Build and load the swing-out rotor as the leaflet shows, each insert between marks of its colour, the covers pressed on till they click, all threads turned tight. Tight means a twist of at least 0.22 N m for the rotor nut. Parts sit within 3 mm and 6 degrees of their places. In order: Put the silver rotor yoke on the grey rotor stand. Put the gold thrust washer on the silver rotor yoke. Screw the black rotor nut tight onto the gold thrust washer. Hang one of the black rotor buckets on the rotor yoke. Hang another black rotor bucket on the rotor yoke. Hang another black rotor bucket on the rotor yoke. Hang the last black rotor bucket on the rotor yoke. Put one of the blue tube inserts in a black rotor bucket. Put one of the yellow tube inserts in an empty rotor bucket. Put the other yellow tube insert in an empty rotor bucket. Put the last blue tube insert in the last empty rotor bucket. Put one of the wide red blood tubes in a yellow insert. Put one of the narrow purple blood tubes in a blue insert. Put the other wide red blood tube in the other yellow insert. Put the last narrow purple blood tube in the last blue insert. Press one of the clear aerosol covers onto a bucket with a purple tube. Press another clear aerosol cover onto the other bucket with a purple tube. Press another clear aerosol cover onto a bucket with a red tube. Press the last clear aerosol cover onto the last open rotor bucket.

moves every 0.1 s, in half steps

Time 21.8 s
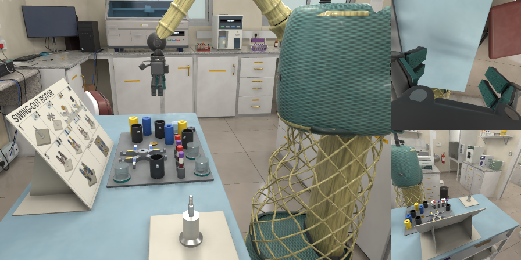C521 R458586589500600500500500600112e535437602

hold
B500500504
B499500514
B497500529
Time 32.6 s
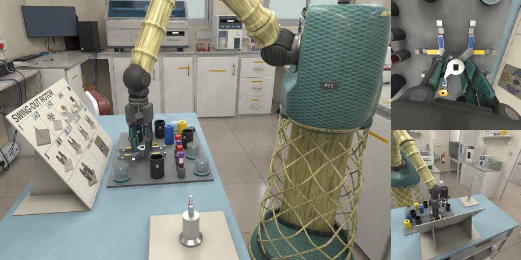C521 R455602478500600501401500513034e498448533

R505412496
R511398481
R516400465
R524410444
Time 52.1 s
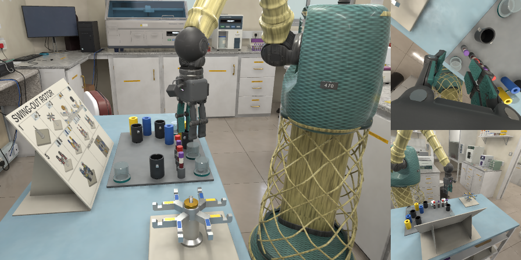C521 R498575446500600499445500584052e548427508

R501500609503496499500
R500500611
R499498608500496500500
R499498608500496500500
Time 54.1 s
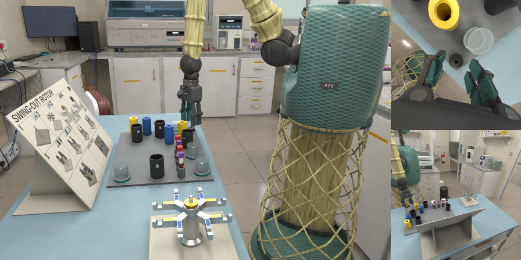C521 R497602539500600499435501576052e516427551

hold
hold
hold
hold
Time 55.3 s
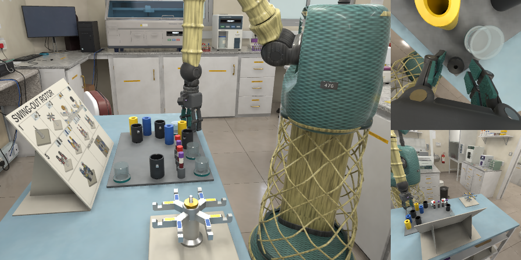C521 R496609539500600500435500576052e510432546

hold
R502498501500500500460
R500500500500500500460
R501500498500500500460
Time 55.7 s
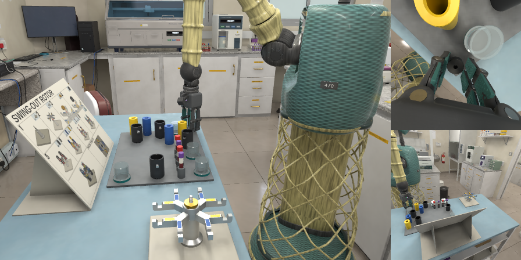C521 R496609539500600500435500576031e510432547

R501500498500500500464
hold
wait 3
R500484500
R500464500
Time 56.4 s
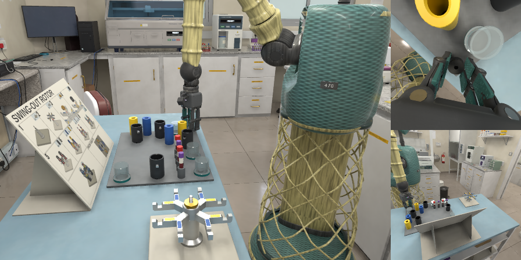C521 R496608539500600500435500576031e511432547

R501434498
R502414494
R503402478500496500500
R501402460500490500500
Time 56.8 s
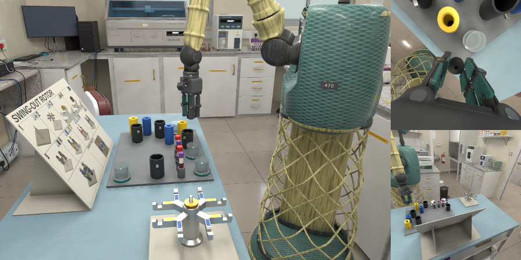C521 R497591537500600499434500575031e527419557

R499412437501484498500
R500428418501482498500
R501452402500478500500
R501472392498474499500
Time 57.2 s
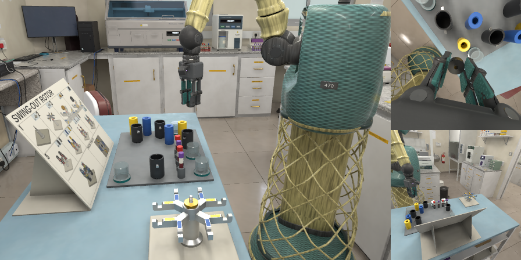C521 R497576521500600500425499566031e541412557

R500488386498474499500e485512466
R501498385498474499500
R502502386498474499500
R503500384497474501500
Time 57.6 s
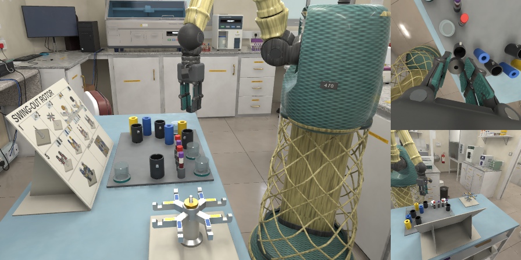C521 R497574497500600501414500550031e538415547

R501500385497472501500
R501502385498472499500
R501502385498474499500
R502502386498474499500
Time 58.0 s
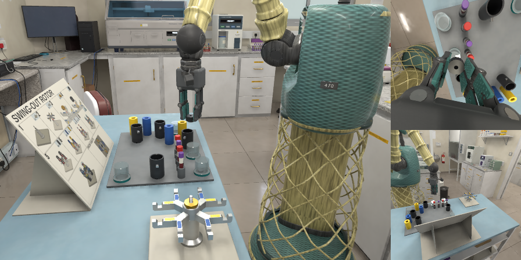C521 R497574473500600501405500532031e535421534

R502500386497474501500
R502500386497474501500
R502502386498472499500
R502502386498472499500
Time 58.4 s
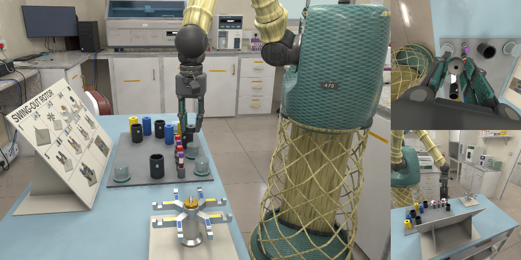C521 R498574449500600501401500513031e531428522

R501502385497474501500
R502500386497474501500
R501500387499474502500
R501502387499474502500
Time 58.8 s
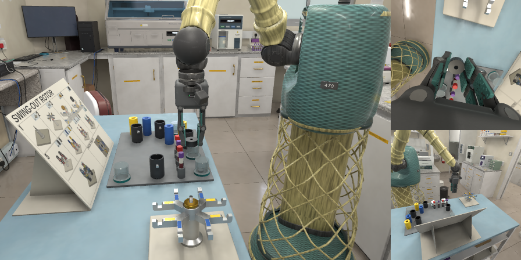C521 R498574424500600501400500493031e528437509

R502504386498474499500
R502504386498474499500
R501504387497474501500
R502506390497474501500
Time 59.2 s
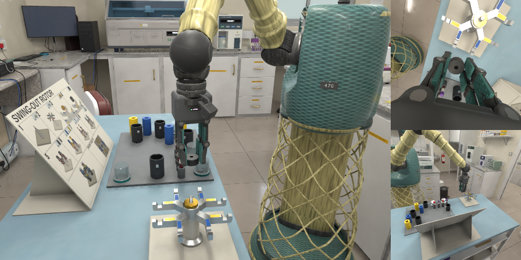C521 R498574400500600501403500474031e526449495

R501508395499476502500
R501510406499478502500
R502510429498484499500
R501510455498488499500
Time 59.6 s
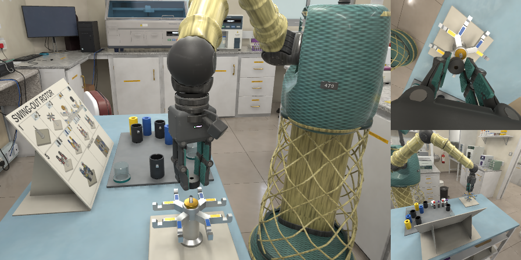C521 R499576380500600501409501459031e526463482

R499506480
hold
R501498498
hold
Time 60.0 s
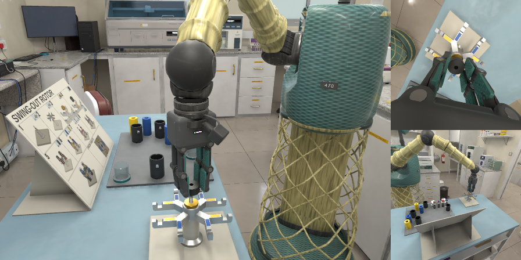C521 R499577378500600500410500457031e526465481

hold
R501504498
R503508499499500502500
R503510499
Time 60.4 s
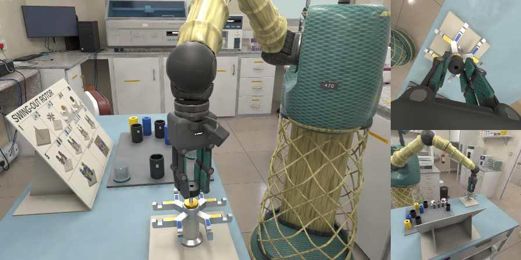C521 R499578377500600500410500457031e526465480

R500510500
R500512500
R500500500
hold
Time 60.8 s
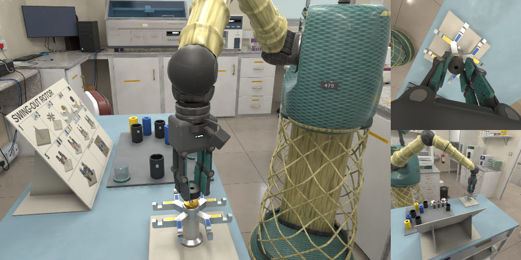C521 R499579377499600500410499457031e526466480

hold
hold
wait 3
R499498502
hold
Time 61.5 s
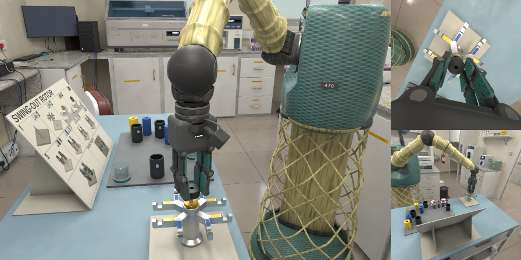C521 R499579377499600500410499457031e526466480

R499500502
R502504501
R502506501
R503510499
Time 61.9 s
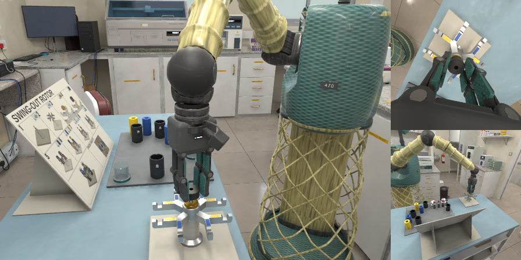C521 R499580378499600500410499457031e526466480

R503510499
R503512499
R503508499
R502498501
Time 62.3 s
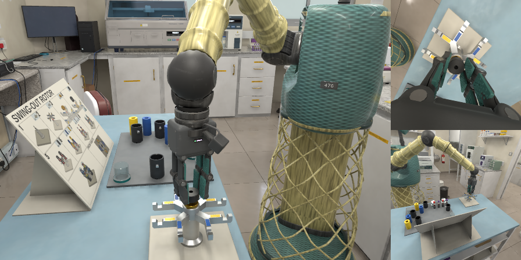C521 R498581378499600500410499457031e526467479

R503498499
hold
hold
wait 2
R503498499500542500500
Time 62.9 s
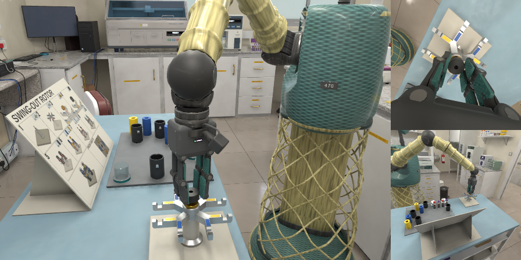C521 R498581378499600500410499457031e526466480

R503498499500586500500
R504498498500602500500
R504498498500602500500
R503500499500602500500
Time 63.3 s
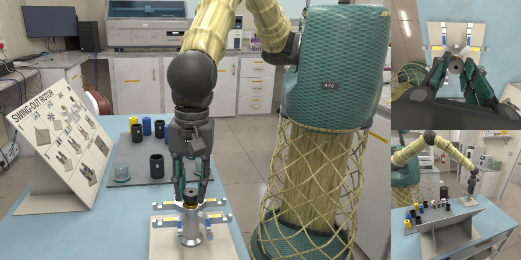C521 R498581378499600500403499524031e536465475

R503500499500602500500
R503500499500604500500
R503500499499604502500
R503500499499602502500
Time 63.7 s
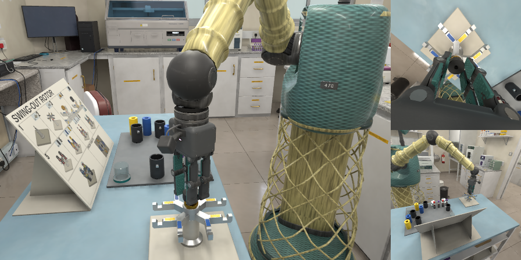C521 R499581377500600500447500585031e546464470

R503500499500602500500
R502500501500602500500
R502500501499602502500
R502500501501602503500
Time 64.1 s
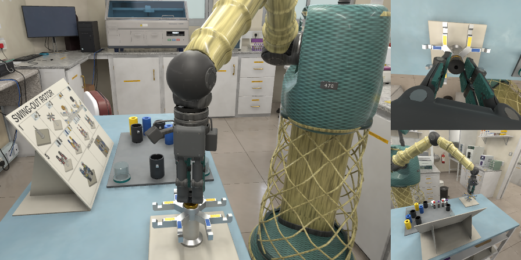C521 R499582377500600500521500598031e557466465

R502500501502602501500
R502500501500602500500
R502500501499604502500
R503500502502604501500
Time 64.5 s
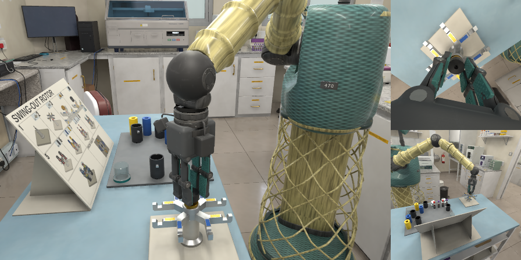C521 R498582377500600500583500556031e566470460

R503500502502602501500
R503500502501602503500
R503500502502596501500
R504500501502560501500
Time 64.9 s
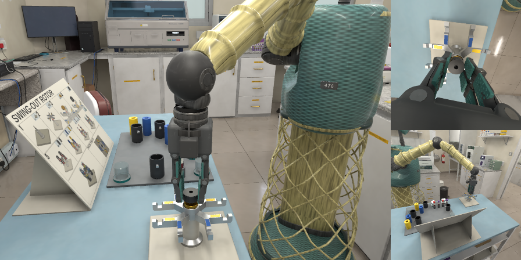C521 R498582377500600500599500485031e574474456

hold
hold
R504500501500500500500
hold
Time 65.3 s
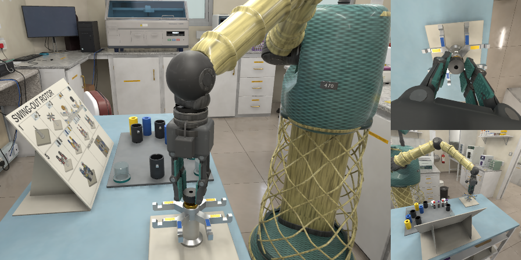C521 R498582377500600500597500475031e575475456

hold
R502498501500500500500
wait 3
R502498501500500500500
hold
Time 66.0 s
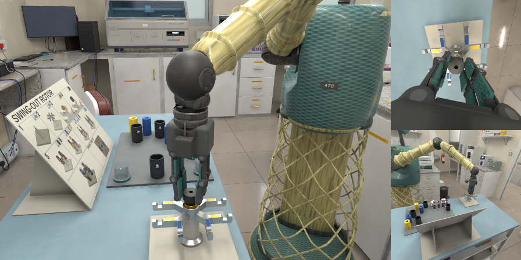C521 R498582377500600500596500474031e575475456

hold
hold
R502498501500500500513
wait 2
R500500500
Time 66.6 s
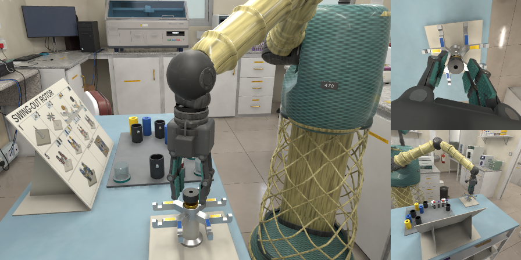C521 R498581377500600500596500473044e575475456

R500502500500498500500
R500502500502468501500e472482513
R502500501502424501500e434458533
R502498501500396500500
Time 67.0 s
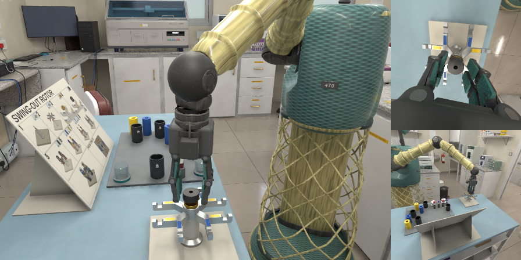C521 R499582377499600501600501500044e568471459

R502496501499390497500e439470533
R503498499501390498500
R501498498500390500500
R500500500500390500500
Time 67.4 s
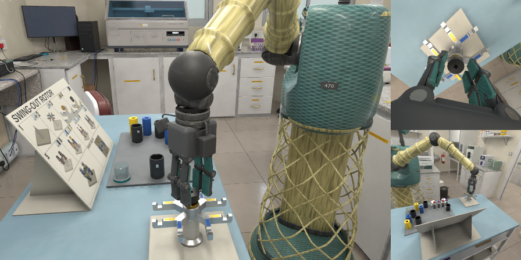C521 R499582377499600500568500574044e557466465

R499500502501390498500
R500498500501388498500
R502498501501388498500
R502498501501390498500
